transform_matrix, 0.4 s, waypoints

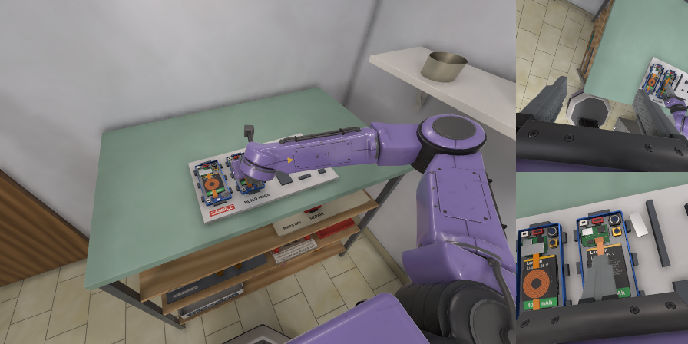R 560 -159 38, 64 0 -77, 1 -100 0, 0. L 504 339 385, 28 -18 -94, 17 -96 23, 94. Base. Head -22 48. Camera 120 -29 530, 62 -25 -74, -37 -93 0
right matrix: 0.769 0.008 0.640 0.560 0.007 -1.000 0.004 -0.159 0.640 0.001 -0.769 0.038; gripper: 0.000
left matrix: 0.944 0.173 0.280 0.504 0.228 -0.958 -0.177 0.339 0.238 0.231 -0.943 0.385; gripper: 0.094
base: 0.000 0.000 0.000
head: -0.384 0.836

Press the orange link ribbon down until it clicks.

right matrix: 0.772 0.152 0.617 0.565 0.120 -0.988 0.093 -0.163 0.624 0.002 -0.781 0.048
left matrix: 0.945 0.173 0.278 0.506 0.227 -0.958 -0.176 0.339 0.235 0.230 -0.944 0.384
head: -0.383 0.836
